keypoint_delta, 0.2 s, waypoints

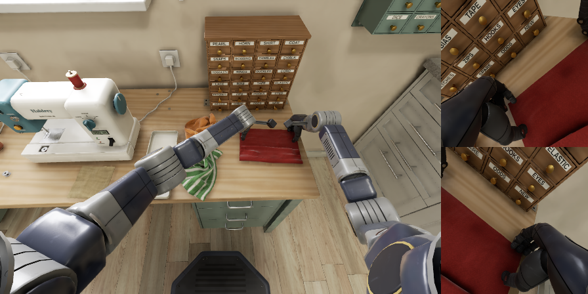R 311 662 528, 0 100 0, -3 0 100, 44, tips 15 17 125, 21 76 125, 4 76 125, -12 77 122, -28 79 109. L 101 662 539, 1 100 1, -14 1 -99, 28, tips 15 -17 124, 15 -75 126, 6 -44 74, -10 -40 66, -21 -40 59. Base. Head 0 55. Camera 904, 0 82 57, 100 0 0

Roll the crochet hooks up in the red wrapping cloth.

R500505500499499504499500491t500507499i500497500m500499500r500494500l500494500 L499505500501500503499500494t500497501i500501500m500501500l500500500 B500500500
